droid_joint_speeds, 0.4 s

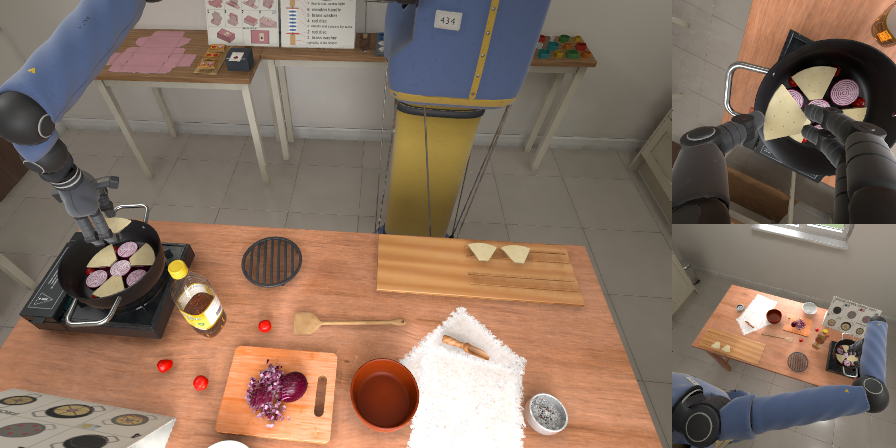R joints 111 63 -129 65 -83 12 64, 709 -835 236, -14 -8 -99, 89 43 -16, 50, tips 0 -37 177, 15 36 178, -15 35 178. Torso joints 907. Base. Camera 1222 -150 970, -63 -13 -77, -17 98 -3

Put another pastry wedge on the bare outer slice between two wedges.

[-0.11, -0.04, -0.06, -0.01, 0.17, 0.03, -0.07, 0.77, 0.000, 0.000, 0.000, 0.000, 0.000, 0.000, 0.000, 0.000, 0.000, 0.000, 0.000, 0.000, 0.000]
